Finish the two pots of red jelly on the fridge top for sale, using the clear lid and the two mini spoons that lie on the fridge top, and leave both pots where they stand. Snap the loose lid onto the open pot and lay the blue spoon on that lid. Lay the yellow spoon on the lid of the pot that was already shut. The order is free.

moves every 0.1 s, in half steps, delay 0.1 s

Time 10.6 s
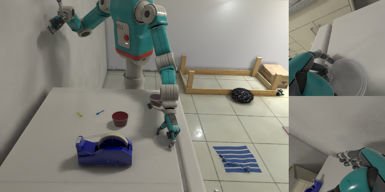C531 R414561483553493415422537449063t510492581i514569582m503570583r492570580l481569568e418588566 L521631390464591480447498585038t511502575i511436574m504471549r493474544l486475539e527594466

Lt499497501i499505501r500499499
Lt500494502i500509502m500500498r500500498l500500499
Ll501500498
Lt499493500i500510500r500500498
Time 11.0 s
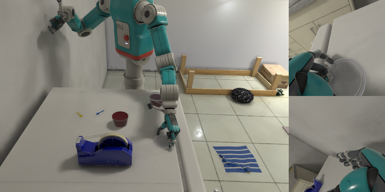C531 R414561483553493415422537449063t510492581i514569582m503570583r492570580l481569568e419588566 L521631390464591480447498585038t511501575i510436574m504471548r493474543l486475539e527594466

L500494504t499493499m501500498r500500498l501500498
L500488502
L500482502
L500476504m500500498r500500498
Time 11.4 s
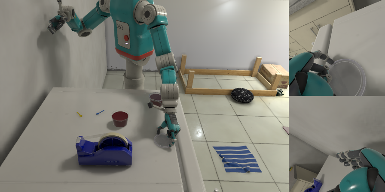C531 R414561483553493415422537449063t510492581i514569582m503570583r492570580l481569568e419588566 L521630390464591481447497585038t511501574i510436574m505471546r493474541l486475537e527594466

L494468506
L489462509
L491472509
hold
